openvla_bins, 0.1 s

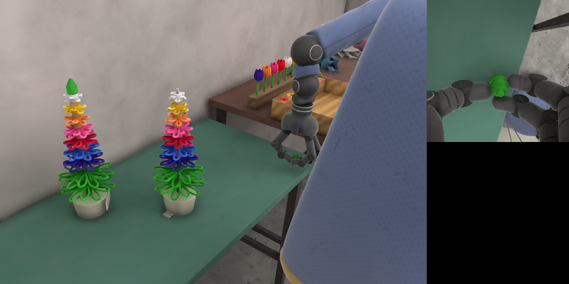R 261 65 1211, -2 87 48, 88 25 -41, 8, tips 0 -19 158, 15 20 161, -15 3 158. Camera 674, 3 -87 -49

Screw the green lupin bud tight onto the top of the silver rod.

125 118 121 128 116 121 0 128 128 128 128 128 128 128 128 128
